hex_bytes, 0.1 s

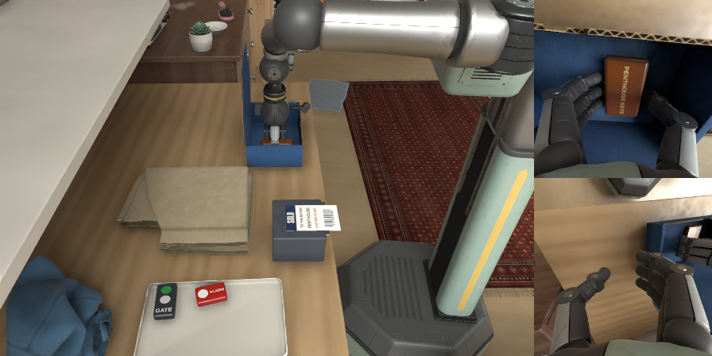R 43 575 1265, -1 97 -26, -2 -26 -97, 36, tips 0 -28 145, 23 27 147, 0 26 147, -23 26 147. L 13 700 1003, 0 100 0, -2 0 -100, 64, tips 0 42 145, 23 -39 146, 0 -40 147, -23 -40 147. Base. Camera 721, -1 64 77, 100 1 0

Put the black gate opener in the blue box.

800800800800800800B568008008008008008008008008008008008007FC8017D98008008007D9800800800800800800800800800800800800800800800
